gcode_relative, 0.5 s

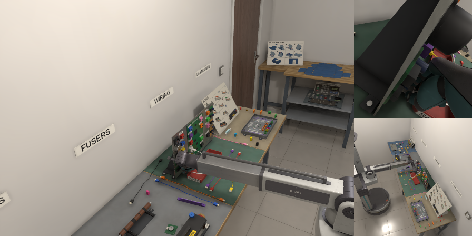R 854 -207 878, 17 -3 -98, -14 -99 1, 0, tips 15 41 122, 15 66 123, 6 35 83, -8 30 73, -17 31 64. Base. Camera 373 1015 1964, 34 -81 -47, -93 -35 -6

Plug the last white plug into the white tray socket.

G91 G1 X-13.6 Y-1.2 Z35.7 A-1.4 B-9.5 C-1.2 S0.4
M100 (thumb) 0.9 -0.6 1.3
M100 (middle) -0.4 0.3 -2.3
M100 (ring) 0.3 -1.5 -5.3
M100 (little) 0.5 0.0 -3.8
